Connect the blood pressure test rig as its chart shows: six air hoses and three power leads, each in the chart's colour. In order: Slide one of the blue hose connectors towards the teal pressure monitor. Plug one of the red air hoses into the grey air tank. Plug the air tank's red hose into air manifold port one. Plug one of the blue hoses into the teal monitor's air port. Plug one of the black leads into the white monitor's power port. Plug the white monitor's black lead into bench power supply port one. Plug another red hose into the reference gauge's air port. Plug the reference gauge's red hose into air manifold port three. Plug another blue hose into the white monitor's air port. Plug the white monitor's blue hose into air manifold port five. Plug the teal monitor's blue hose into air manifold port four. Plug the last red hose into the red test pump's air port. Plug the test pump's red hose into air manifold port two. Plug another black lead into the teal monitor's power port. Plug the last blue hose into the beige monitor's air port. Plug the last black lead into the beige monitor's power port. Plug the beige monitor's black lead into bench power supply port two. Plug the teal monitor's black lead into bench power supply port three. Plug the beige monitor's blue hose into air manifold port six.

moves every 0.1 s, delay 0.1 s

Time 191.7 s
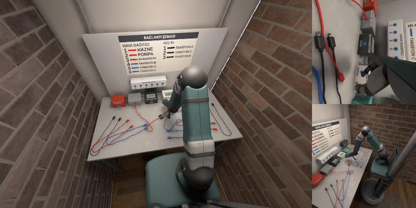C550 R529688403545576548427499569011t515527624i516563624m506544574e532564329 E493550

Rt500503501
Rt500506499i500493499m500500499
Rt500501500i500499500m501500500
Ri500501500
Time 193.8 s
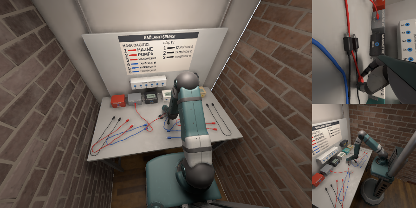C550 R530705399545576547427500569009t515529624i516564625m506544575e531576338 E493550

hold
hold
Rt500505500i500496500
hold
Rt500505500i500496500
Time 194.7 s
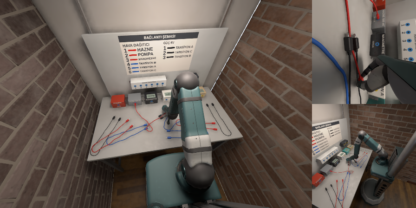C550 R530705399545576547427500569003t515535625i516562626m506544575e531576338 E493550

Rt500507500i500499500
Rt501509497i501490498m500500499
Rt502517494i503482495m500500497
Rt503523490i504475491
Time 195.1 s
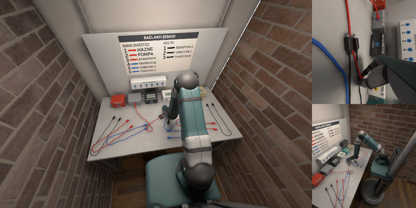C550 R530705399545576547427500569000t515538625i515563626m506544574e531576338 E493550

Rm500500497
Rm500500497
Rm500500497
Rm500500497
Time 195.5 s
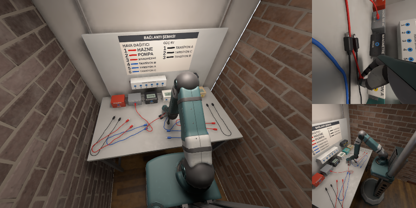C550 R530705399545576547427500569000t515539625i515562626m506544569e531576338 E493550

hold
Rm500500497
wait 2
R499493501t503526489i505474489m500500497
R498486502500499500500t503527488i505473488
R495477502500498499500
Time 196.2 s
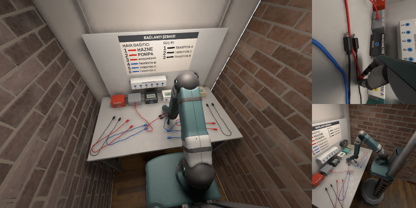C550 R529703399545576547427500569000t515539625i515561626m506544565e531574336 E493550

R491471502499497499500m500501498
R484464502499496499500
R477459501499494499500t504527488
R471457498499493498500
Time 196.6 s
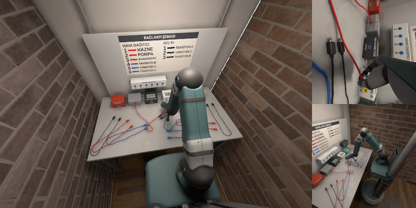C550 R524689400543576549424502565000t514539625i516561626m506545563e529562326 E493550

R467457495499491498500
R464459493499490498500
R463461490499490497500
R462463487499489497500
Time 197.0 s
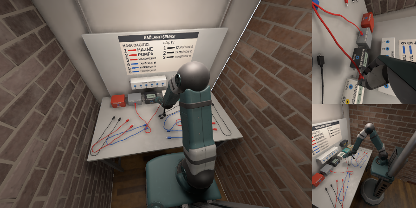C550 R510671398539575554416505554000t514539625i516561626m506545562e526551312 E493550

R462463484499489497500
R462464482499489497500
R462465479499489497500
R462466476499488497500
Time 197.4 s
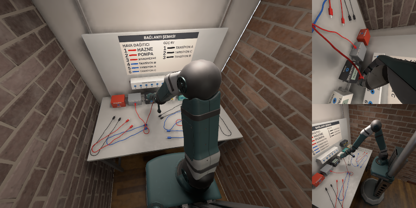C550 R494656391533574559409510539000t514539625i516561626m506545562e525543297 E493550

R463467474499488497500
R464467471499488497500
R466468469499488497500
R467469467500487497500
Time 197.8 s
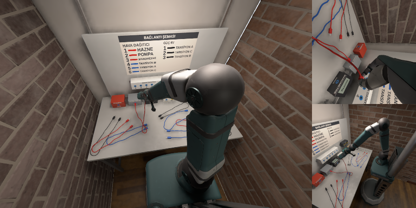C550 R479641380526573563404515522000t514539625i516561626m506545562e528539283 E493550

R469469465500487497500
R471469462500487497500
R473469460499487497500
R476470458499487497500
